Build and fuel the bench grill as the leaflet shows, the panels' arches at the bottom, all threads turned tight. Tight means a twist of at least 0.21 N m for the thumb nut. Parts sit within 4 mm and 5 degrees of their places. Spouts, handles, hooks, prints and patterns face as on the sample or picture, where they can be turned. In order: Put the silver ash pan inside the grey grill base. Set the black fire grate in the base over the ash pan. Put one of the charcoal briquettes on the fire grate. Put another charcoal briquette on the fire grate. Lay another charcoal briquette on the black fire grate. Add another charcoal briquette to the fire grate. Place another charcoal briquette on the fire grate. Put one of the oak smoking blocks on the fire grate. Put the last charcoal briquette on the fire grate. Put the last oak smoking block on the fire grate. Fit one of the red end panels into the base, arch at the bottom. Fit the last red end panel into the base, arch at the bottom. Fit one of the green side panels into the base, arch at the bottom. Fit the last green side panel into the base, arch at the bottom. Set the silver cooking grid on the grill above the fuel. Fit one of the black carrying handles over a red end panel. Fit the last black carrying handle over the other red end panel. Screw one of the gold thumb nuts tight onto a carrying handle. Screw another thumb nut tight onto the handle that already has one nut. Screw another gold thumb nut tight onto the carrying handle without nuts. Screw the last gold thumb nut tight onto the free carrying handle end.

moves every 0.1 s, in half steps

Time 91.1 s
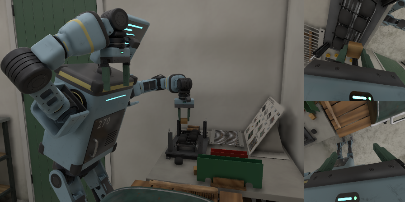C510 R470527459501600499458500409110e416510418 L547597603500600500401500514040e512547672

L526560547501532498500
L516554532500520500500
L507542516500510500500
L502526504
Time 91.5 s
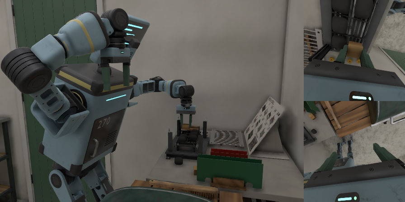C510 R470527459501600499458500409110e416510418 L551607610500600500404500529040e508549674

hold
L500502500
hold
hold
hold
